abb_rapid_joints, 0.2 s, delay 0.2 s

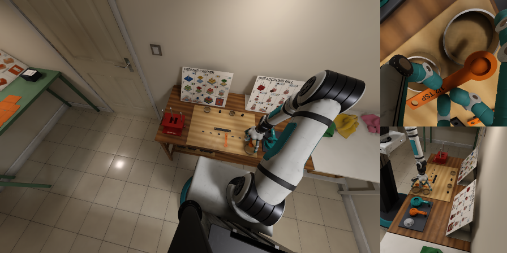R joints 14 50 114 -2 16 -110, 495 -112 74, 0 -1 -100, -13 99 -1, 16, tips 0 -17 132, 94 -31 142, 9 13 132, -9 13 132, -94 -30 143. Torso joints 886. Base. Camera 4 207 963, 45 15 -88, 31 -95 0
MoveAbsJ [14.3,49.6,113.7,-2.1,16.4,-109.5], vmax, fine, tool0;
g_MoveTo 15.8;
Set_thumb [0.0,-16.5,131.8];
Set_index [94.2,-30.5,142.4];
Set_middle [9.1,13.0,131.5];
Set_ring [-8.9,12.6,131.7];
Set_little [-94.1,-30.5,142.8];
Set_torso [886.1];
Set_base [0.0,0.0,0.0];

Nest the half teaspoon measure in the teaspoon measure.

MoveAbsJ [22.7,50.1,104.1,-3.1,24.8,-117.2], vmax, fine, tool0;
g_MoveTo 12.1;
Set_thumb [0.0,-15.0,130.3];
Set_index [94.4,-30.6,142.5];
Set_middle [8.4,12.3,130.6];
Set_ring [-8.0,11.6,130.7];
Set_little [-94.3,-30.5,142.6];
Set_base [0.0,-0.1,0.0];
